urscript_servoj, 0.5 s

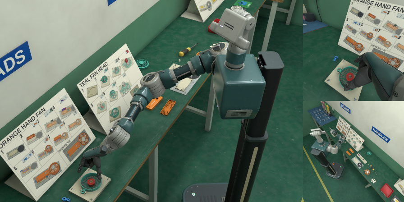R joints 67 -2 -85 63 26 -63 108, 656 204 75, 16 41 -90, 93 -37 -1, 56, tips 15 -1 126, 15 98 126, 6 44 74, -10 40 66, -21 39 60. Torso joints 716. Base. Camera 419 1184 1337, -2 -75 -66, -100 3 0
servoj([1.1649, -0.0434, -1.4856, 1.0977, 0.4547, -1.1079, 1.8835])
rq_move(106)
set_thumb([0.015, -0.001, 0.126])
set_index([0.015, 0.098, 0.126])
set_middle([0.006, 0.044, 0.074])
set_ring([-0.010, 0.040, 0.066])
set_little([-0.021, 0.039, 0.060])
set_torso([0.716])
set_base([0.000, 0.000, 0.0000])

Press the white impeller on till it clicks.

servoj([1.1677, -0.0417, -1.4831, 1.1027, 0.4569, -1.1125, 1.8817])
rq_move(83)
set_thumb([0.015, -0.004, 0.124])
set_index([0.016, 0.102, 0.125])
set_base([0.000, 0.000, 0.0001])
